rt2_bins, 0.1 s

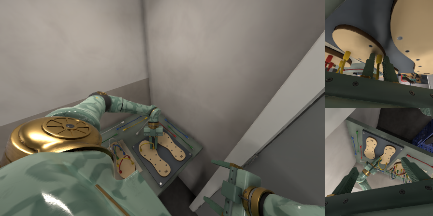R 310 37 231, 17 63 -76, -83 -32 -45, 100. L 324 360 34, -41 -41 -82, 71 -70 0, 19. Base. Head 46 39. Camera 109 61 631, 54 56 -63, 72 -70 0

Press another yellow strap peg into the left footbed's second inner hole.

0 128 128 128 128 128 128 23 132 132 134 128 128 128 211 128 128 128 128 128
